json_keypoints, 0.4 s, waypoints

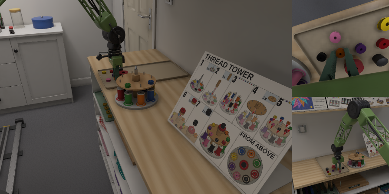R 849 154 826, 0 0 -100, 4 100 0, 24. Base. Camera 535 -995 1369, 34 81 -48, 92 -39 0
{"arm": {"points": [848.7, 153.8, 945.5, 847.6, 132.1, 825.5, 849.5, 175.6, 825.5]}, "base": [0.0, 0.0, 0.000]}

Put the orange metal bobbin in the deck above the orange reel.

{"arm": {"points": [845.6, 139.1, 989.7, 845.1, 129.1, 869.7, 846.0, 149.1, 869.7]}, "base": [0.0, 0.1, 0.000]}
